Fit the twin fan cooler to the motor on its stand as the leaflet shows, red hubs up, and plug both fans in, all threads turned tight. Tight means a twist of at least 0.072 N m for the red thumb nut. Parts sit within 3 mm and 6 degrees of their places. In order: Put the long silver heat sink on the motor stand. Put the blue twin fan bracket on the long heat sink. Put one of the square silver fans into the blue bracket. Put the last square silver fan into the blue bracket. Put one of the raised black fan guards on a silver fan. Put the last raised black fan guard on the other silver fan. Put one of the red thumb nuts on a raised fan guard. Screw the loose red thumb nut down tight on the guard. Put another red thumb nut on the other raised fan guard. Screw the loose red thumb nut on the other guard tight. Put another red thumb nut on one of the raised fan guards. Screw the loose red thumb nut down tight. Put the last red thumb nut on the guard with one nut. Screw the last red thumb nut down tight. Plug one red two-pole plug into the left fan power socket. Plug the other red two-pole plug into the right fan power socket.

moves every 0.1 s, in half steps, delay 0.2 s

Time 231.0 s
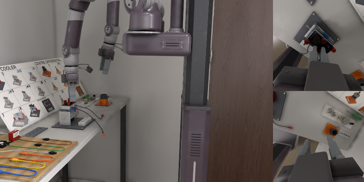C511 R455550628479597514462479590052e479425614 L425575567500600501474499597012e447455547

L502498497500606500500
L502498497500604500500
L502498497500604500500
L502498497499604502500
L502498497499604502500
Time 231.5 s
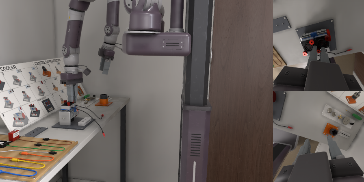C511 R455550628479597514462479590052e479425613 L425575567500600501567500575012e447455547

L502498497500604500500
L502498497500606500500
L502498497500604500500
L502498497499606502500
L501498496499606502500
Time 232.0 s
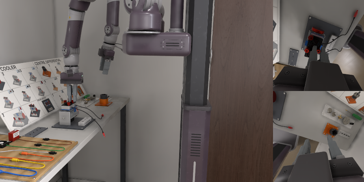C511 R455550628479597514462479590052e479425613 L425575567500600501599501487012e447455547

L501498496500604500500
L499498497500606500500
L499498497499606502500
L499498497501606503500
L499498497502604501500
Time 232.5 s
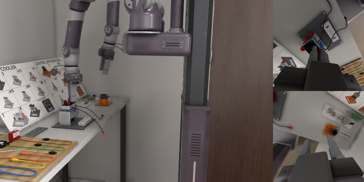C511 R456550628479597514462479590052e479425613 L425575567500600501543501410012e447455547

L499498497500596500500
L499498497499584502510
L501498498501548503507
L501498498502516501500
hold
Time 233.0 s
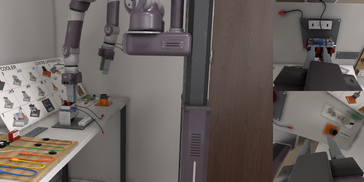C511 R456550628479597514462479590052e479425613 L425575567499600501461500408022e448455547

L501498498500494500500
L501498498500464500500
L502498497500432500500
L502498497500410500500
L501498498500400500500
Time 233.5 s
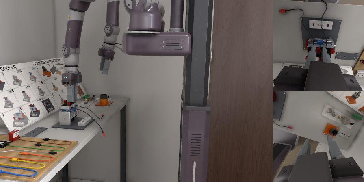C511 R455550628479597514462479590052e479425614 L425575567499600501475501403019e448455547

L501498498500398500500
L501498498500396500500
L501498498500394500500
Re501500498 L503498499501396498500e495498504
L503498499501396498500
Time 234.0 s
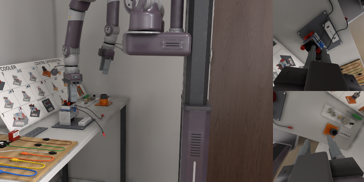C511 R455550628479597514462479590052e479425614 L425575567499600501563501423019e448455547

L502500497500396500500
L501498498500396500500
L501498498500396500500
L501498498500394500500
L501498498500396500500
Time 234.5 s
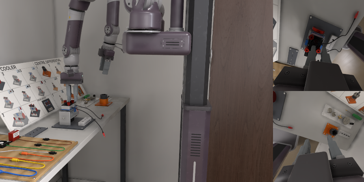C511 R455550628479597514462479590052e479425613 L425575567499600501600500510019e447455547

L501498498500396500500
L501498498502396501500
L501498498502394501500
L502498497501394498500
L502498497501396498500
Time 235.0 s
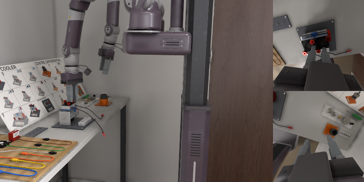C511 R455550628479597514462479590052e479425613 L425575567499600501548500588019e447455547

L501498498500398500500
L501498498500394500500
L503498499500396500500
L501498498502396501500
L501498498502396501500
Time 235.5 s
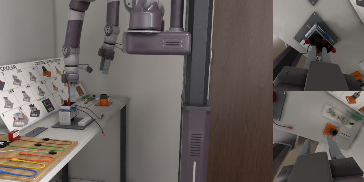C511 R455550628479597514462479590052e479425613 L425575567499600500453499588019e447455547

L501498498501394498500
L501500498501396498500
L502500497500394500500
L502498497500398500500
L503498499500404500500
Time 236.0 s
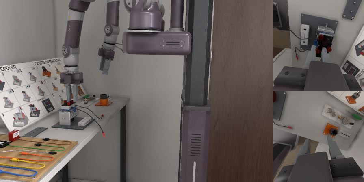C511 R455550628479597514462479590052e479425613 L425575567500600501401500510019e447455547

L501498498500418500500
L502498497500450500500
hold
hold
hold
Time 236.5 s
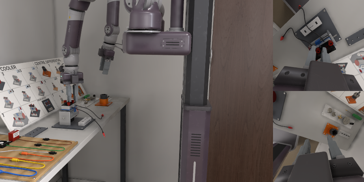C511 R455550628479597514462479590052e479425613 L425575567500600501416500445019e447455547

hold
L501498498500500500491
hold
L500500500
L500500500502500501497
L500500500502506501494
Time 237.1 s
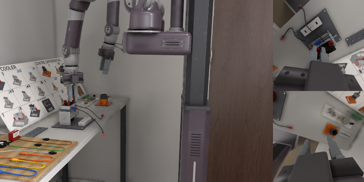C511 R456550628479597514462479590052e479425613 L425575567500600501416500445012e447455547

L500500500500536500494
L500500500499568502494
L500500500501590503500
L500500500502600501500
L500500500500604500500
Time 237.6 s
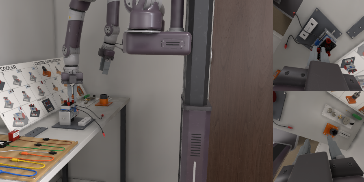C511 R455550628479597514462479590052e479426613 L425575567499600500403499476012e448455547

L500500500500606500500
L501500498502608501500
L501500498502608501500
L503500499500606500500
L503500499499604502500
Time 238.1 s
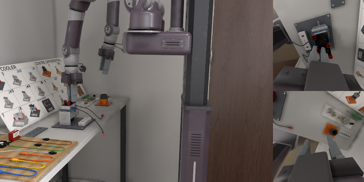C511 R455550628479597514462479590052e479425613 L425575567499600501426499567012e447455547

L503500499502604501500
L503500499500606500500
L501500498500604500500
L501500498500604500500
L501500498499604502500
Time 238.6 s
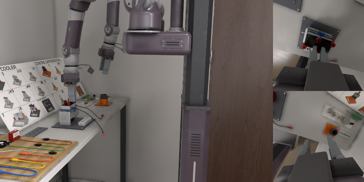C511 R455550628479597514462479590052e479425613 L425575567499600501514499599012e448455547

L501500498500606500500
L501500498500602500500
L501500498502604501500
L501500498502606501500
L501500498499606502500
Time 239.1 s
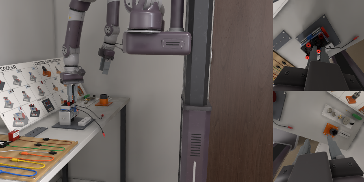C511 R456550628479597514462479590052e479425613 L425575567500600501590500544012e448455547

L501500498499606502500
L501500498501606503500
L501500498502604501500
L501500498500604500500
L501500498499604502500
